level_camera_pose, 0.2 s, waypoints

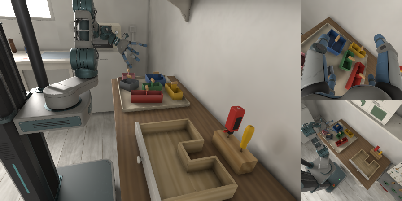R -82 305 1182, 83 56 7, 9 -1 -100, 160, tips 0 -93 158, 93 0 158, 0 93 158, -93 0 158. Base. Camera 562, 2 49 87, 100 -5 0
R480576546583556507509499400160t500500500i500500500m500500500r500500500 B500500500

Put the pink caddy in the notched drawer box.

R476576546582557507509500400160
